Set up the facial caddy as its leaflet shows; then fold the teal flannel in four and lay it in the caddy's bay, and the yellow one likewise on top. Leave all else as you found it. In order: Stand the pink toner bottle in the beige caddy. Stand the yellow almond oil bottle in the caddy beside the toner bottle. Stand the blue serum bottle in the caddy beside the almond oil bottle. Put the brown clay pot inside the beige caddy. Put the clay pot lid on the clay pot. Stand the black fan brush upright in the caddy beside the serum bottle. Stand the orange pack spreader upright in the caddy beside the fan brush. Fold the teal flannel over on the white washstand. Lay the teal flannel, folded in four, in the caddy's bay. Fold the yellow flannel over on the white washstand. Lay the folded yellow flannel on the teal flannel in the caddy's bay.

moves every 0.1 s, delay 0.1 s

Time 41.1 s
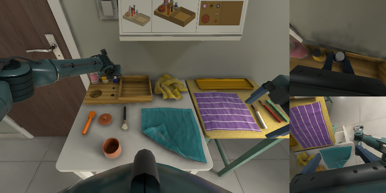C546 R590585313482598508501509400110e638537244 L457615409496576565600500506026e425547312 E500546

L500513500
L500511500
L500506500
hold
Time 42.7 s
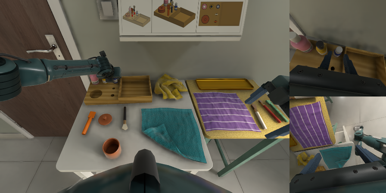C546 R590585313482598508501509400110e638537244 L458612401496576565600500506042e419544310 E500546

L505482459498496499540
Re500500501 L507491452497494499540e481487491
L508497448496493499500e487489493
L509499447496493499500
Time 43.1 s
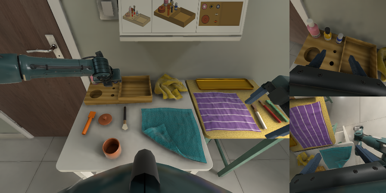C546 R590585313482598508501509400110e638537244 L461605382493577563599499513078e409537306 E500546

L509500447496493499500
L509499447496493499500e496499497
L509500446496492499500e498496499
L508500446496492499500
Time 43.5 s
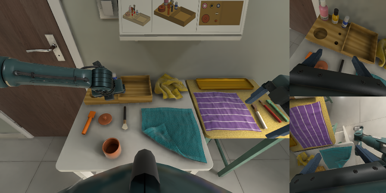C546 R590584313482598508501509400110e638537244 L465604359488581558597498524095e405534303 E500546

L509500447496492499500
L509501446496492500500e508503505
L509499446497492500500e512502507
L509499447497492500500e515507509
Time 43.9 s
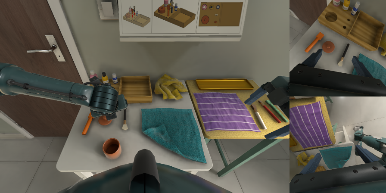C546 R590585313482598508501509400110e638537244 L469605335482583552594498535095e406536304 E500546

L509499447496492500500e519510510
L509500447497492500500e524510512
L509501449497493500500e529514511
L508503455497493500500e532509511
